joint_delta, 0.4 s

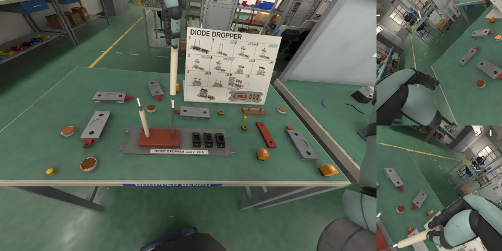R joints 142 62 -72 104 135 -121 115, 491 -82 324, 3 -3 -100, 100 -1 3, 5, tips 13 29 104, 19 43 106, 5 49 106. L joints 120 107 -58 102 143 -111 55, 467 373 323, 0 0 -100, -98 20 0, 81, tips 13 10 103, 18 -89 104, 3 -90 105. Torso joints 119. Base. Camera 236 -26 395, 60 -26 -76, -29 -95 9

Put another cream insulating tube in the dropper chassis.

R498496493526477501515495t501507498i500500499m500496498 L499500499501499501499500
